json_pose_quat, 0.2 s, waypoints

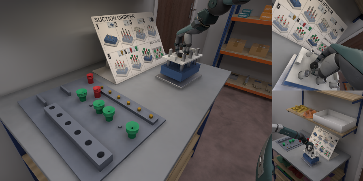R 558 -135 135, 0 0 -100, 96 -29 0, 11, tips 13 28 125, 17 63 125, 7 45 70. Base. Camera 224 507 365, 57 -62 -54, -71 -70 5
{"arm": {"position": [0.558, -0.135, 0.135], "rotation": [0.000, -0.802, -0.597, 0.001], "gripper": 0.011, "thumb": [0.013, 0.028, 0.125], "index": [0.017, 0.063, 0.125], "middle": [0.007, 0.045, 0.070]}, "base": [0.000, 0.000, 0.000]}

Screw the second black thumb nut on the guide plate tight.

{"arm": {"position": [0.558, -0.135, 0.136], "thumb": [0.016, 0.025, 0.124], "index": [0.015, 0.066, 0.125], "middle": [0.007, 0.045, 0.069]}}
